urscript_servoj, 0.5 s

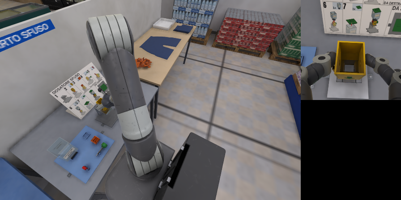R joints 37 27 2 139 117 46 -88, 553 -180 208, 76 7 -64, 9 -100 0, 44, tips 0 -35 176, 30 95 176, 0 32 178, -30 95 176. Torso joints 852. Camera -21 92 908, 32 -53 -79, -85 -52 0
servoj([0.6423, 0.4733, 0.0275, 2.4223, 2.0507, 0.8004, -1.5405])
rq_move(182)
set_thumb([0.000, -0.035, 0.176])
set_index([0.030, 0.095, 0.176])
set_middle([0.000, 0.032, 0.178])
set_ring([-0.030, 0.095, 0.176])
set_torso([0.852])

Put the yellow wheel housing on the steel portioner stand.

servoj([0.6229, 0.5600, 0.0062, 2.4124, 2.1002, 0.8726, -1.6524])
rq_move(207)
set_thumb([0.000, -0.026, 0.173])
set_middle([0.000, 0.016, 0.174])
